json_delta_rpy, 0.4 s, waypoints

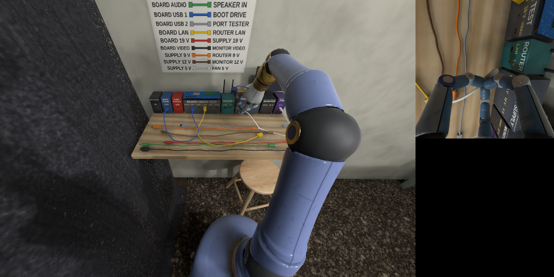R 596 -11 78, 32 26 -91, 90 -37 21, 0, tips 0 -9 133, 5 3 130, -8 6 133. Base. Head 0 44. Camera 22 151 440, 72 0 -69, 0 -100 0

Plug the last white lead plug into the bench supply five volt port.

{"arm": {"position": {"x": 3.9, "y": -66.7, "z": -7.6}, "rotation": {"roll": 2.8, "pitch": -4.3, "yaw": -26.4}, "thumb": {"thumb_x": 0.0, "thumb_y": 10.6, "thumb_z": -8.1}, "index": {"index_x": -11.0, "index_y": -7.0, "index_z": -9.1}, "middle": {"middle_x": 13.9, "middle_y": -9.0, "middle_z": -12.1}}, "base": {"forward": 0.1, "left": 0.0, "turn_left": 0.0}}
